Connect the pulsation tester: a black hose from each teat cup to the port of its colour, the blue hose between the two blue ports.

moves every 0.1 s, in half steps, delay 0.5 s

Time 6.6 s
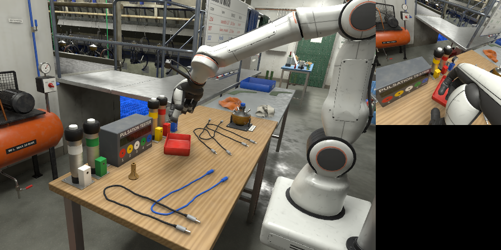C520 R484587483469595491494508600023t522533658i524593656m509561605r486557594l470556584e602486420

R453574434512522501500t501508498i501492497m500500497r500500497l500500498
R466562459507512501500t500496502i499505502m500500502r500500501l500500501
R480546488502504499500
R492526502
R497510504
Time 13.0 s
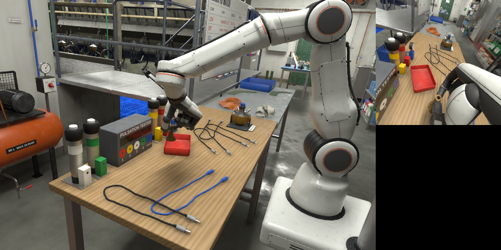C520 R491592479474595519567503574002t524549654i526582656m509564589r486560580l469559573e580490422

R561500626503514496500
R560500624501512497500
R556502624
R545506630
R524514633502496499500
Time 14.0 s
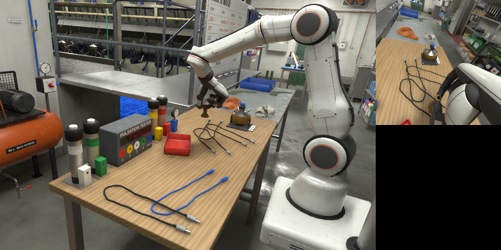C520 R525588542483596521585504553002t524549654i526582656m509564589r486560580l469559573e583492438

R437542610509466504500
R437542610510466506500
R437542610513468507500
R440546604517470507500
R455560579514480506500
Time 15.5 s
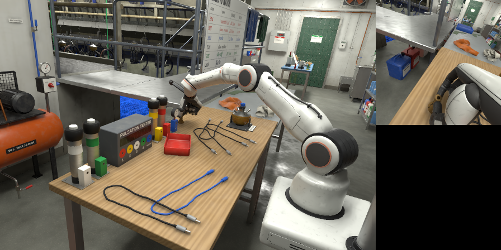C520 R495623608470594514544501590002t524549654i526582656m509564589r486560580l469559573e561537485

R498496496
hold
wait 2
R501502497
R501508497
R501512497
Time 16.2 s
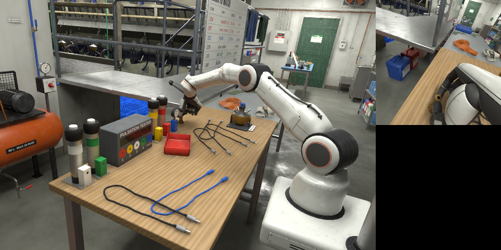C520 R495623609470594515545500589002t524549654i526582656m509564589r486560580l469559573e560536484

R501510497
R501510497
R501508497t501505498i501495497
R499504498t500502499i500498499
Rt500499500i500501500
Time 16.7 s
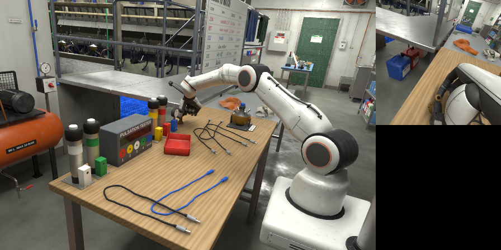C520 R495624608470594515545500589002t524549654i526582656m509564589r486560580l469559573e560537485

R501502497t500499500i500501500
Rt500498500i500502500
Rt500497500i500503500
Rt500494500i499507500m500499503r500499502l500499502
Rt500494500i499508500m500499508r500496504l500500504
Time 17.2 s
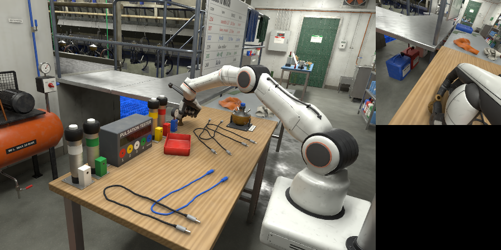C520 R495627608470594515545500589003t524548654i526582656m509564589r486560580l469559573e560538485

Rm500497510r500498508l501497507
Rm500498510r500499506l501499504
Rm500500508r500500504l501498506
Rt500500501m500501506r500500503l501498504
R502496499r500500503l501498504
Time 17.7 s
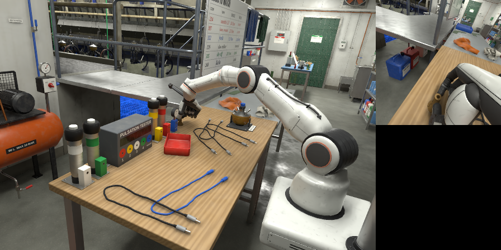C520 R495627608470594515545500589011t524543654i525588656m509563590r486560581l469559574e560538485

R509488496r500500503l500500502
R515480490r500500503l500500502
R519472488r500500503
R521472487
R521474489
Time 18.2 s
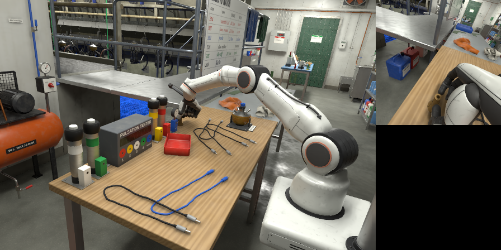C520 R495627608470594515545500589015t524540654i525593656m509561604r486557589l470556582e560538485

R518474491
R510482493
hold
hold
hold
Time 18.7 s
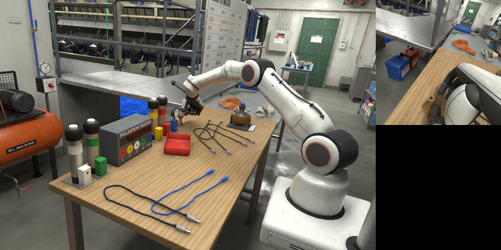C520 R499622606469594516545500589015t524540655i525593656m509562605r486557593l470555585e562532483

R501496479496494502500t500503500i500498500
R501496457494488501500t500503499i500498499
R502496432492478502500t501511496i501489496m500500497r500500497l501501497
R499498409488466504500t500500499i500499500m500500501r499500500l501500500
R498498389488458504500t501507497i501492497m500500498r500500498l500500498
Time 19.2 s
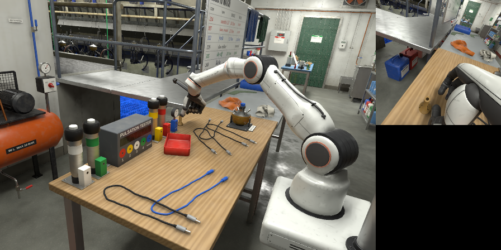C520 R500619606470594515545500589015t524540655i525593656m509562605r486557593l470555585e564529482

R498496376495452503500t500496502i500503502m500500502r500500502l500500502
R496496368502446499500t500501500i500497500m500501500r500500501l501500500
R495496366508444494500t499496502i499504502m500501502r500500502l500500501
R493498365513442487500i499502501
R491498361520440481500
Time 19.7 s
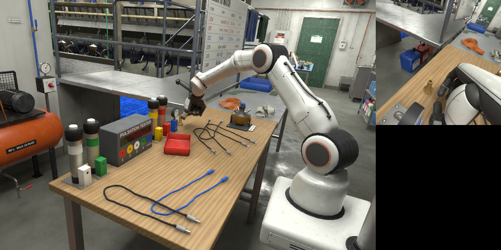C520 R500619589466594502526507596006t525546653i525587655m509561604r486557592l470556584e568518475

R490498360521440479500
R490500360520442477500
R487500359518442478500
R486500357513444478500
R485502355511446477500
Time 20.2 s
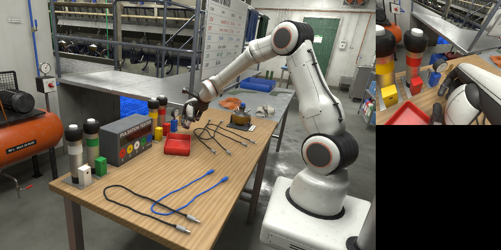C520 R499619553474597495476499597009t524545654i525588656m509562605r486557594l469555584e577501458

R484502352508446476500
R484500352504444473500
R485500355500444473500
R486500357492446475500
R488500360486448476500
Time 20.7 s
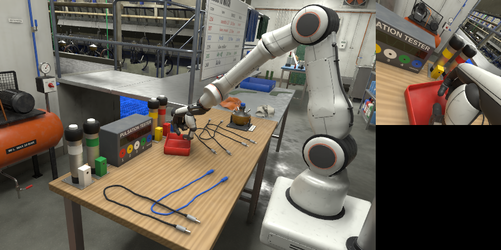C520 R498619518495600505430493571010t524544654i525588656m509562605r486557594l469555584e584492440

R491500370479450481500
R491500375474448484500
R493502378469446487500
R494506376468440489500
R494506382468438494500
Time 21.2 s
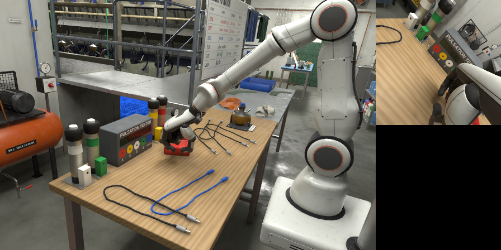C520 R496619481515598511405511528010t524544654i525588656m509562605r486557594l469555584e590488428

R494508385470436497500
R495510393471436501500
R497510396472436503500
R497510392473434505500
R498512389475436508500
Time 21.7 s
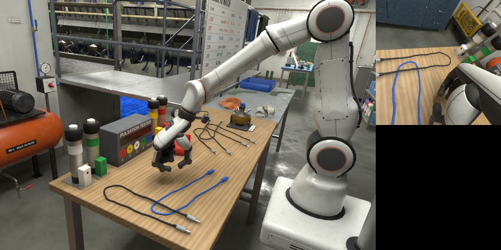C520 R495620447525597502407525473010t524544654i525588656m509562605r486557594l469555584e586489427

R500518393477448507500
R503524404480464505500
R506528436486482503500
R510530470
R509520491496500500500
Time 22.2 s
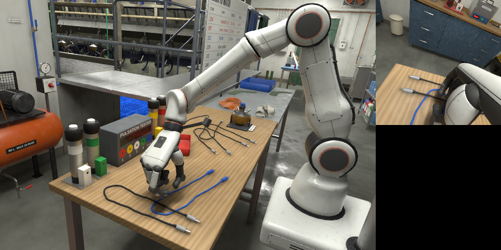C520 R493623417524597496441512420010t524544654i525589656m509562605r486557594l469555584e573493428

hold
hold
hold
R503500501
hold
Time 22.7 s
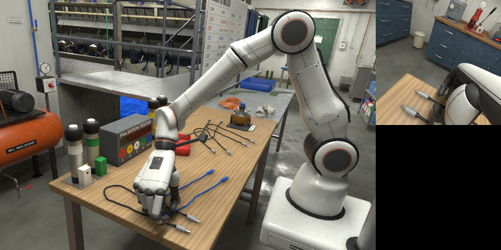C520 R494630400523597491461501408010t524544654i525589656m509562605r486557594l469555584e563497426

hold
R504500503
hold
hold
hold
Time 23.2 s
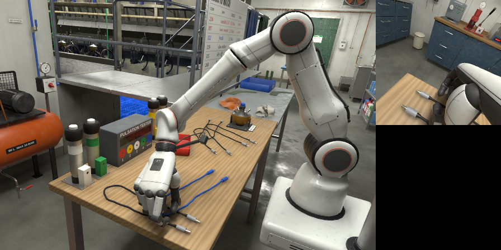C520 R494630399523597490460500408010t524544654i525589656m509562605r486557594l469555584e562498426

R504500500
R508500498500502500500
R512500496500504500500
R513498496499504503500
R513498496499504503500
R513500496
R512500496500504500500
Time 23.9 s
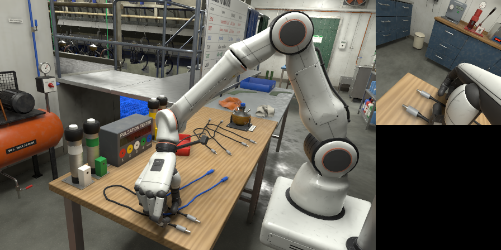C520 R495631400523597490460500408010t524544654i525589656m509562605r486557594l469555584e562498426

R512500496
R512500496500502500500
R511500495500502500500
R513500494500504500500
R513500496
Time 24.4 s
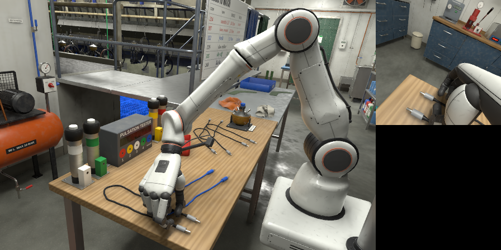C520 R498631398521597489457500410010t524544654i525589656m509562605r486557594l469555584e564496425

R509502496
R504504496
R504508494
R504508494
R502508495
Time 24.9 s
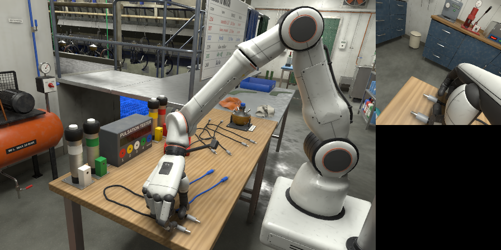C520 R500632397521597489454500411010t524544654i525589656m509562605r486557594l469555584e567495425

R500506496
R500508496
R500508496
R500508496
R503498501
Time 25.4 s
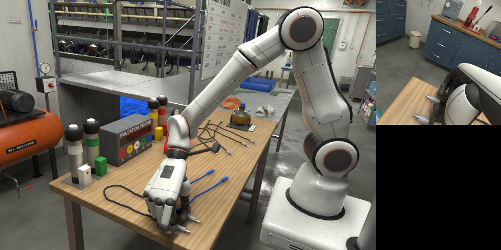C520 R501634395521597489454500411010t524544654i525589656m509562605r486557594l469555584e566495424

Rt500501500
Rt501501501
hold
hold
Rt500501500
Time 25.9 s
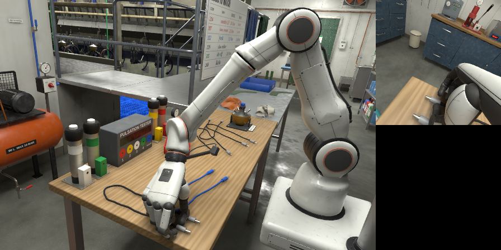C520 R500635394522597490454501411010t524544654i525589656m509562605r486557594l469555584e565496424

hold
R504504500498502501500
R504508500t500502500i500498500
Rt500505500i500495501
R505508502
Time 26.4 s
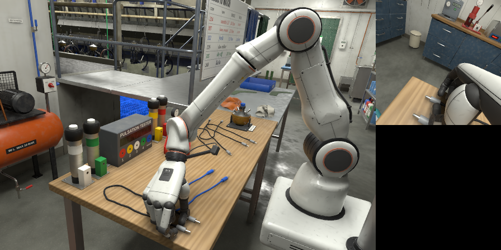C520 R501635394521597489454500411009t525545655i525589656m509562605r486557594l469555584e565496424

Rt500504500i500495500
R504508500t500504500i501494500
Rt500498500i501494500
Ri501494500
Rt501508496i501491495m500500498r500500498l501500499
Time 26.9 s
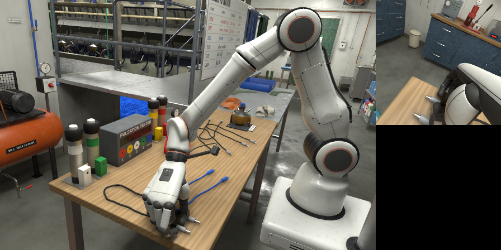C520 R501635394521597490454501411005t524547655i525586657m509562605r486557594l469555584e565496424

R505506502t503520491i504483488m500499495r500500496l501501496
Rt505529484i506475481r500500496
R505504502m500500495r500500496l501501496
R504490500t504529484i506474482m500500495r500500496l501501497
R504472500r500500496l501501497
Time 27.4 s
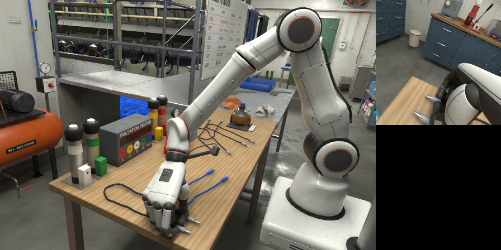C520 R501635394521597490454501411000t524549654i526579658m509562605r486557594l469555584e565496424

R503448501m500500496r500501496l500501497
R504428503m500500496r500501496l500501497
R503418501
R503412501m500500496r499501496l500501497
R503430501
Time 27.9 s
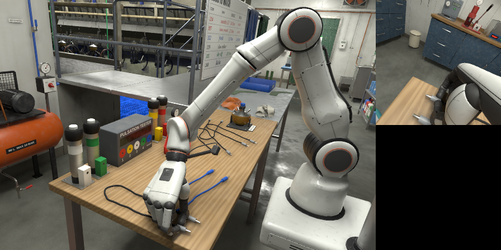C520 R501634394521597489454500411000t524552654i526578656m510562597r486557587l470557579e565496424

R501452502m500501497r499501497l500501498
R501476502m500502498r500502498
hold
hold
hold
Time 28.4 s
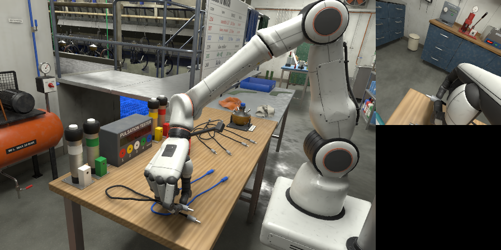C520 R501615394520597488453499412000t524552654i526578657m510562592r486558582l470559574e578490422

hold
hold
hold
R501498502
hold
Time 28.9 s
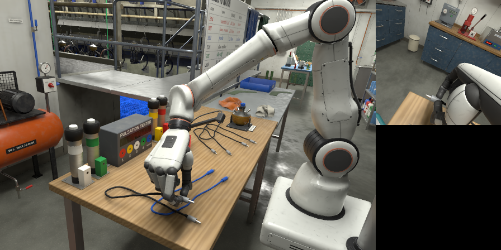C520 R501610394521597488454499411000t524552654i526578657m510564589r486560580l469559573e582489422

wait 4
R496480506504506500500
R492458511509514500500
R487434518513530498500
R483420524514544497500
R480414528515554499500
R478412527514560502500
R471420528513560504500
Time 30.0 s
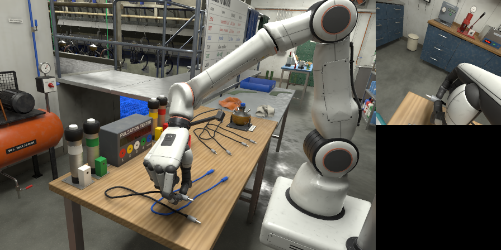C520 R500608395521597490451501413000t524552654i526578657m510564589r486560580l469559573e583489421

R462426528511560508500
R450432530507560510500
R443444529505558511500
R429458529503558510500
R427474528502556508500
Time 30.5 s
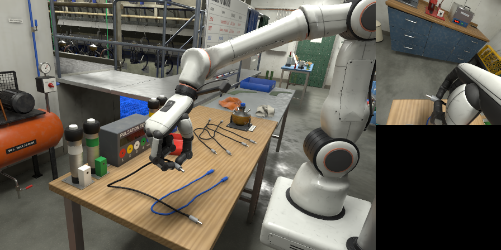C520 R494587402518598492417511445000t524552654i526578657m510564589r486560580l469559573e602486419

R426498531497556504500
R428524531496556500500
R437548530496560496500
R450562525494562492500
R462566522493562490500
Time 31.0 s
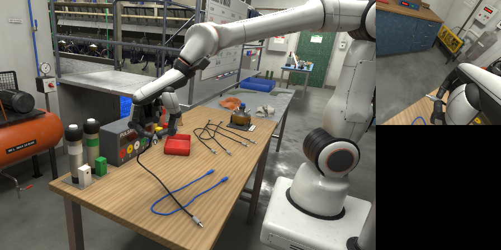C520 R478572409507599489400506498000t524552654i526578657m510564589r486560580l469559573e609486418

R470564520493560490500
R473562518493562490500
R478558518496560491500
R479556517496562493500
R480552514497562495500
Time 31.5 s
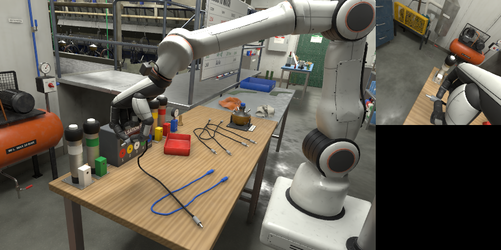C520 R461582416503598480414513550000t524552654i526578657m510564589r486560580l469559573e592487418

R482550513498562496500
R481548512499562498500
R483548511500562500500
R483548511501562502500
R483548511502562504500
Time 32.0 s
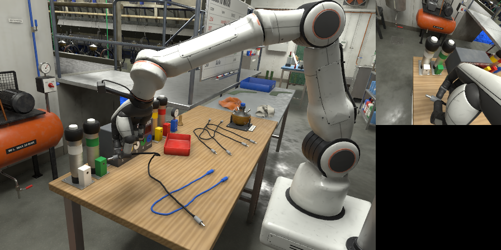C520 R453597420497596473457523587000t524552654i526578657m510564589r486560580l469559573e573492416

R479550513503562505500
R470550515504556504500t505529483i506474483r499501499
R455548522504544504500
R452536524503528505500
R458518523502512504500
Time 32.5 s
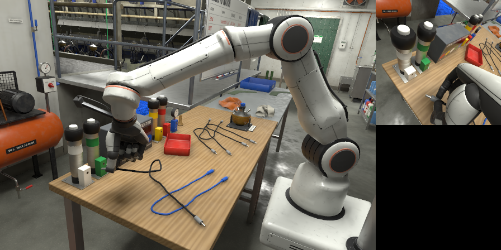C520 R447610424483596479513524596000t524552654i526578657m510564589r486560580l469559573e556501414

R474504515
R492498506
R501496502
hold
hold
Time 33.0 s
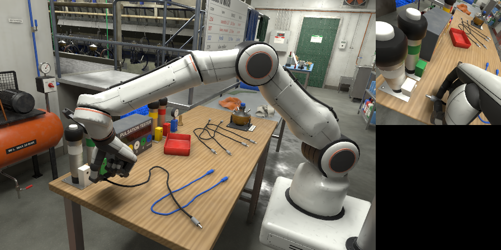C520 R436622429473596492550521584000t524552654i526578657m510564589r485561579l469559573e539517412

hold
hold
R502496499
hold
R503496501
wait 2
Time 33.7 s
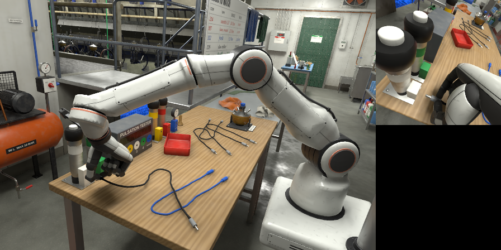C520 R433623431473596492550522584000t524552654i526578657m510564589r485561579l469559573e536520413

R496498506
R488498513499500498500
R486500516
R487500513498498501500
R489498510
R495498507
R496498504
